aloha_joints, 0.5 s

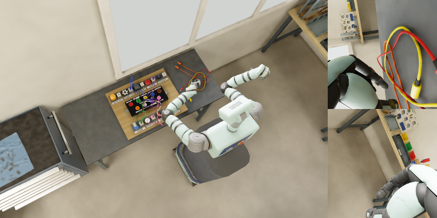R joints 69 5 65 133 -36 -122 8, 270 -520 1059, -25 -4 -97, 17 -99 0, 11, tips 13 23 104, 13 55 105, 5 37 62. L joints 68 26 -71 88 44 -39 -13, 550 -98 875, 73 -11 -67, 15 99 0, 11, tips 13 -23 104, 13 -56 106, 5 -37 62. Torso joints 242. Base. Camera -61 668 2694, 26 -22 -94, -47 -88 7
[1.194, 0.447, -1.235, 1.536, 0.761, -0.675, -0.233, 0.13, 0.013, -0.023, 0.104, 0.013, -0.056, 0.106, 0.005, -0.037, 0.062, 1.198, 0.082, 1.139, 2.314, -0.630, -2.127, 0.143, 0.13, 0.013, 0.023, 0.104, 0.013, 0.055, 0.105, 0.005, 0.037, 0.062, 0.242, 0.000, 0.000, 0.000]

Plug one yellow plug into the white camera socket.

[1.182, 0.438, -1.257, 1.492, 0.758, -0.617, -0.273, 0.14, 0.013, -0.023, 0.104, 0.013, -0.056, 0.105, 0.005, -0.037, 0.063, 1.198, 0.082, 1.139, 2.313, -0.630, -2.127, 0.143, 0.13, 0.013, 0.023, 0.104, 0.013, 0.056, 0.105, 0.005, 0.037, 0.062, 0.242, 0.000, 0.000, 0.000]
